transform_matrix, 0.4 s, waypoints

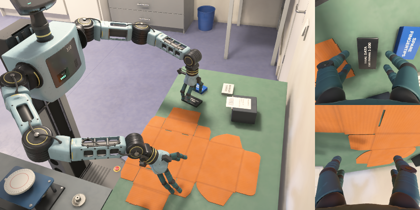R 688 -209 890, 60 24 -76, -14 97 19, 112, tips 19 -66 131, 19 66 131, -19 66 131, -19 -66 131. L 594 309 849, 0 0 -100, 35 94 0, 80, tips 19 47 131, 19 -48 131, -19 -48 131, -19 48 131. Base. Camera 896 -790 1770, -31 69 -65, 93 36 -7
right matrix: -0.786 -0.144 0.601 0.688 0.002 0.972 0.236 -0.209 -0.618 0.186 -0.764 0.890; gripper: 0.112; thumb: 0.019 -0.066 0.131; index: 0.019 0.066 0.131; middle: -0.019 0.066 0.131; ring: -0.019 -0.066 0.131
left matrix: -0.935 0.354 -0.004 0.594 0.354 0.935 0.000 0.309 0.004 -0.001 -1.000 0.849; gripper: 0.080; thumb: 0.019 0.047 0.131; index: 0.019 -0.048 0.131; middle: -0.019 -0.048 0.131; ring: -0.019 0.048 0.131
base: 0.000 0.000 0.000

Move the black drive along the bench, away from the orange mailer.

right matrix: -0.786 -0.144 0.602 0.688 0.002 0.972 0.236 -0.209 -0.619 0.187 -0.763 0.891
left matrix: -0.935 0.354 -0.002 0.595 0.354 0.935 0.000 0.309 0.002 -0.001 -1.000 0.840; gripper: 0.072; thumb: 0.019 0.044 0.131; index: 0.019 -0.044 0.131; middle: -0.019 -0.044 0.131; ring: -0.019 0.044 0.131
